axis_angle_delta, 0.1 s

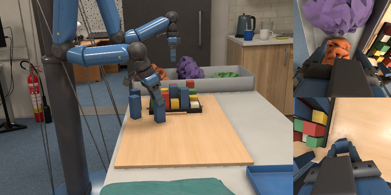R 364 -240 107, 31 14 -94, 42 -91 0, 39. L 454 282 185, 0 0 -100, 0 -100 0, 94. Base. Camera 382 -1309 480, -6 95 -32, 100 4 -6

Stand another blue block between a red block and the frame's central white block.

right position: 0.0 0.0 0.0; gripper: 2.8
left position: 0.0 0.0 0.0
base: 0.0 0.0 0.0
